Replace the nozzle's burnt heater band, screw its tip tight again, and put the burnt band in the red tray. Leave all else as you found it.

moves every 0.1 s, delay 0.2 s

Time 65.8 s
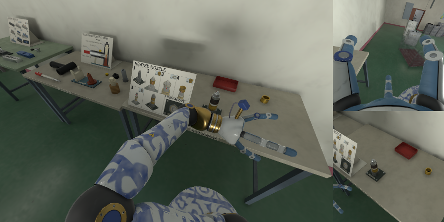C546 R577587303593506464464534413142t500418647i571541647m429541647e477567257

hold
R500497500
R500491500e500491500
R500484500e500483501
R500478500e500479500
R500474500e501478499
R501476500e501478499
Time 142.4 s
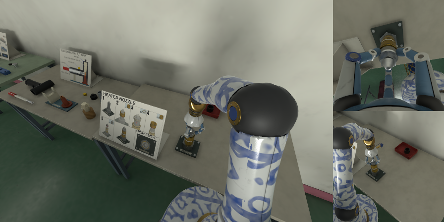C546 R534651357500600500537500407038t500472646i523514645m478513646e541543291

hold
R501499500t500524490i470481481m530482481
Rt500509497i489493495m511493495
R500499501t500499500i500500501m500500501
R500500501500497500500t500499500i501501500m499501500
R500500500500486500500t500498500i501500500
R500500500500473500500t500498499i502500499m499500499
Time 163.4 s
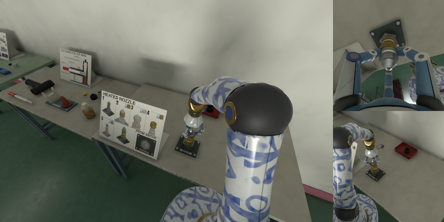C546 R533652357500600500529500404039t500473645i524514645m477514645e539543291

Rt500499500i500500501m500500501
R500499500500496500500t500499500i501500500m499501500
R500499500500484500500t500499500i501501500
R500500500501470500500t500499499i501501499m499501499
R500500500501458500500t500494500i504502500m495503500
R500500500500450500500t500491500i507503500m492505500
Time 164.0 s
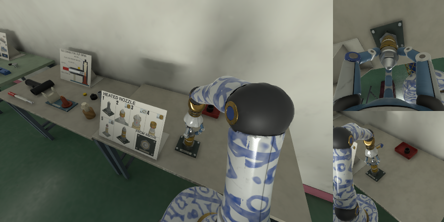C546 R533652357500600500545500411044t500470646i526516646m475515646e540543291

R500500500500447499500t500493500i507502500
R500500500500446500500t500497500i504501500m496502500
R500499500500446500500
R501500500500446500500t500500501
R500500500500446500500e513501502
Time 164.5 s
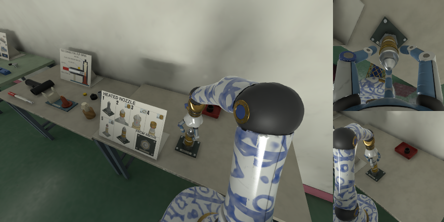C546 R533652358500600500599500488061t500462646i533519646m467520646e544543292

R500500500500447500500
R501500500500447500500
R500500500500446500500
R500500500500447500500
R500499500500447500500
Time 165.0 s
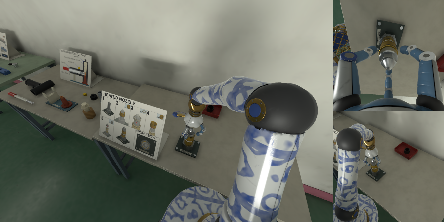C546 R533652358500600500561500580061t500462647i533519646m467519646e550544292

R500499500500446500500
R500500500500446500500
R500500500500446500500e515504503
R500500500500446500500
R501500500501447500500
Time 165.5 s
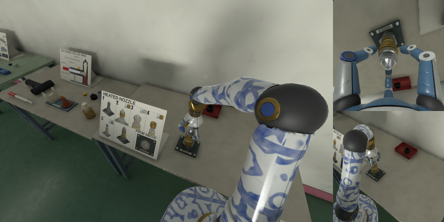C546 R533652358500600500462500592061t500462647i533519646m467519646e555545293

R500500500501447499500
R500500500500446499500
R500500500500446500500
R500500500500447500500e519508504
R500500499500447500500
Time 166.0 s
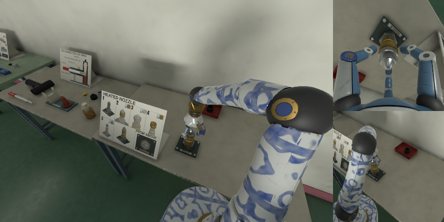C546 R533652358500600500403500524061t500462647i533519646m467519646e563547295

R500500500500447500500
R500500500500447500500
R500500500501446500500
R501500500501447500500t500503500i498499501m502499501
R500500500500454500500t500505500i496498501m504498501
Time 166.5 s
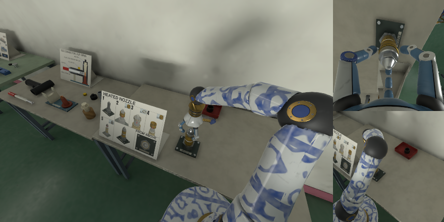C546 R533652358500600500438500421061t500462647i533519646m467519646e573553297

R500500500500463500500t500505500m504497500e515512505
R500500500500479500500t500505500i495497500m505497500
R500500500500494500500t500505500i495497500m505497500
Rt500505500i495497500m505497500
Rt500505500i495497500m505497500
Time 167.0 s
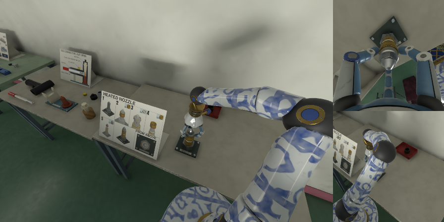C546 R533652358500600500500500400049t500468647i528516647m472517647e581558299

Rt500501500i499500500m505497500
R500500500500501500500t500513495i484491493m516491493
R500500500500508500500t500524488i470483482m529483482
R500500500500518500500t500525488i469482481m530483481
R500499499500533500500m528482483
R500499499500547500500t500526487i466482479m531480480
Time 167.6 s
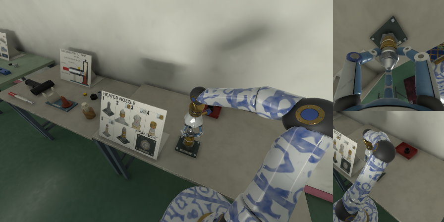C546 R533652358500600500494500400040t500473646i525514646m477514647e581558299

R500499499500553500500t500529485i462480476m534478476
R500499499500553500500t500532482i460479471m537477472
R500499499500554500500
R499499500499554501500i460479472e484492496
R499499500499553501500
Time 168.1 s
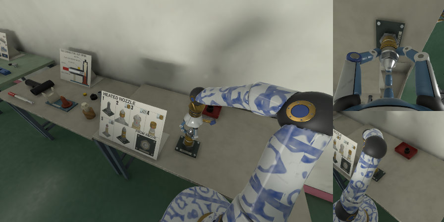C546 R534653358500600500421500439039t500473646i525513646m477514646e571551296

R499499500500554500500
R499498499500554500500
R499499500500554500500
R498499500500554500500e488496498
R498498500500553501500
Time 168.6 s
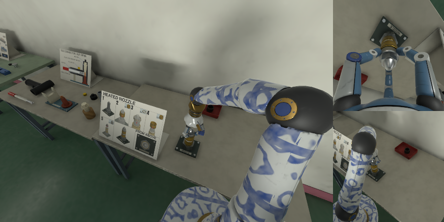C546 R534652357500600500407500538039t500474646i525514646m477514646e562547294

R499499500500553501500
R498499500500554500500
R498499501500554500500
R499499501500554501500
R499499501500553501500
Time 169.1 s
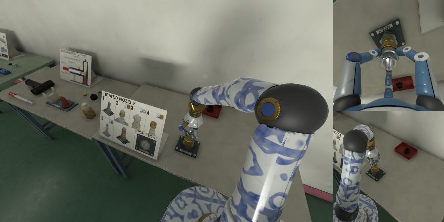C546 R534653357500600500486500599039t500474646i524514646m477514646e555545293

R499499501500553500500
R499499501500554500500
R499499501501554500500
R499499501501553500500
R500499501500553500500e494499499
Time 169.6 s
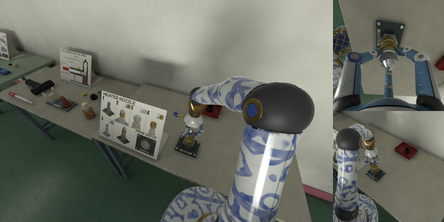C546 R533653357500600499579500562039t500474646i524514646m477514646e548544292

R500499501500554501500
R500499500500551500500
R500499500500539500500
R500499501501524500500t500531483i457484472m533471472
R501498501501512500500i455488472m529466473
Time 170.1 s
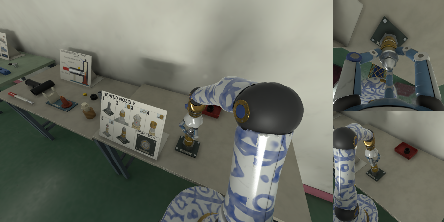C546 R533653357500600499594500465039t500474645i527510646m480518646e543544292

Ri453491472m527463473
hold
Ri452493471m525461472
Rt501524489i459492479m523468479
Rt500508497i486496496m509491496
R502497501t500499500i501500500m500501500
